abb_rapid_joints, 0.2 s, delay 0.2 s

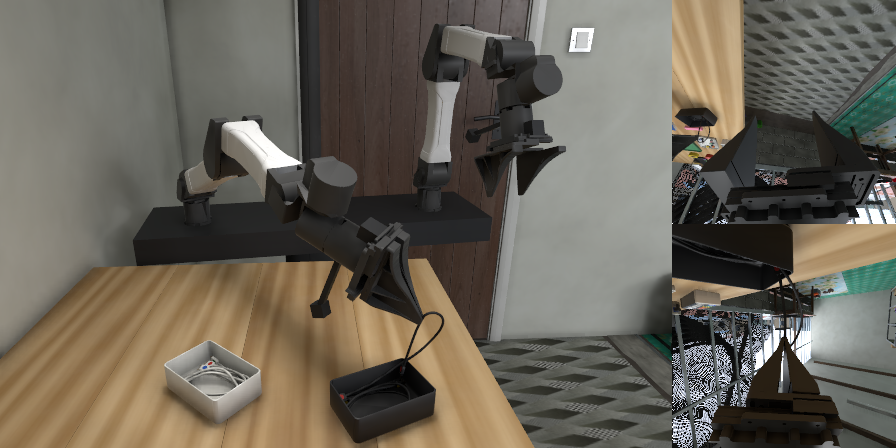R joints 24 67 38 9 65 -4, 678 49 919, 59 72 -38, -74 66 12, 1. L joints -5 4 95 59 89 10, 399 321 1002, 37 2 -93, -24 97 -7, 75. Camera 1192 -143 1249, -93 16 -34, 17 99 0
T_ROB_R: MoveAbsJ [23.9,67.2,38.2,9.2,65.2,-3.6], vmax, fine, tool0;
T_ROB_R: g_MoveTo 1.3;
T_ROB_L: MoveAbsJ [-5.1,3.9,95.1,59.2,89.2,9.5], vmax, fine, tool0;
T_ROB_L: g_MoveTo 75.0;

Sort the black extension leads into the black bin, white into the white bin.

T_ROB_R: MoveAbsJ [22.0,67.2,39.1,10.3,64.1,19.7], vmax, fine, tool0;
T_ROB_R: g_MoveTo 0.0;
